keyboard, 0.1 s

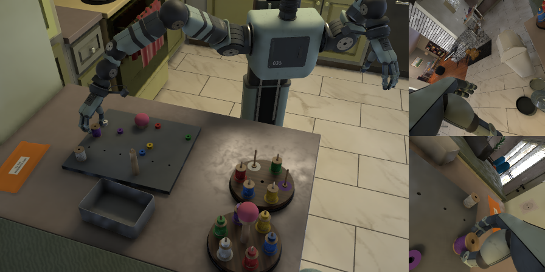R -373 855 1029, 0 100 0, -65 0 -76, 38, tips 13 15 105, 20 65 105, 5 66 105, -8 34 55. L 511 629 989, 0 100 0, -38 0 92, 81, tips 13 10 103, 18 -89 104, 3 -89 105, -11 -90 102. Base. Camera 910, 0 66 75, 100 0 0

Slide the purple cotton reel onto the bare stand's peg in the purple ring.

R> x1 index 0 -1 0
